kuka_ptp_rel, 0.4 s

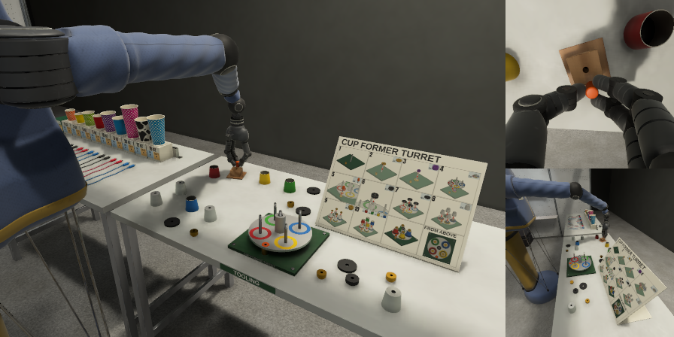R joints 89 0 -125 46 -62 22 52, 983 2 60, 0 0 -100, -1 100 0, 6, tips 0 -16 176, 15 13 178, -15 13 178. Torso joints 834. Base. Camera -248 -944 710, 75 53 -40, 57 -82 -2

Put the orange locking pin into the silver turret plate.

PTP_REL {A1 2.06, A2 1.02, A3 1.22, A4 2.44, A5 -1.50, A6 -0.23, A7 0.42}
GRIP(0.0)
SET_index({index_x 0.0, index_y -1.2, index_z -0.3})
SET_middle({middle_x 0.0, middle_y -1.2, middle_z -0.5})
